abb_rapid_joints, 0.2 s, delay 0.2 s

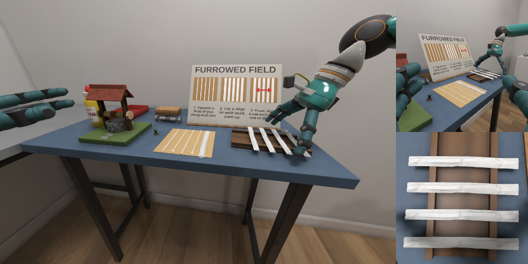R joints 66 82 -53 105 99 -59 49, 499 -265 832, 13 40 -91, 97 -25 3, 126, tips 0 -91 135, 12 90 136, -12 90 137. L joints 82 93 -111 118 -123 -59 -84, 427 207 941, 47 -87 13, -88 -47 -1, 99, tips 0 59 146, 12 -58 147, -12 -57 147. Torso joints 424. Base. Head -5 25. Camera 194 -8 990, 90 -8 -42, -9 -100 0
T_ROB_R: MoveAbsJ [66.4,81.7,-53.4,105.0,99.5,-59.5,48.7], vmax, fine, tool0;
T_ROB_R: g_MoveTo 126.1;
T_ROB_R: Set_thumb [0.0,-91.1,135.2];
T_ROB_R: Set_index [11.5,89.8,136.2];
T_ROB_R: Set_middle [-11.5,89.8,136.5];
T_ROB_L: MoveAbsJ [81.9,93.3,-111.5,118.1,-122.8,-59.1,-84.0], vmax, fine, tool0;
T_ROB_L: g_MoveTo 99.5;
T_ROB_L: Set_thumb [0.0,59.1,145.6];
T_ROB_L: Set_index [11.5,-57.6,147.0];
T_ROB_L: Set_middle [-11.5,-57.4,146.8];
Set_torso [424.2];
Set_base [0.0,0.0,0.0];
Set_head [-5.3,24.8];

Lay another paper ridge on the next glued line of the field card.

T_ROB_R: MoveAbsJ [65.8,81.2,-53.7,104.7,98.8,-58.8,48.6], vmax, fine, tool0;
T_ROB_R: Set_thumb [0.0,-86.7,138.2];
T_ROB_R: Set_index [11.5,85.8,138.6];
T_ROB_R: Set_middle [-11.5,85.3,139.6];
T_ROB_L: g_MoveTo 99.8;
T_ROB_L: Set_thumb [0.0,58.7,145.5];
T_ROB_L: Set_index [11.5,-57.9,146.9];
T_ROB_L: Set_middle [-11.5,-57.7,146.7];
Set_base [-0.3,-0.1,0.0];
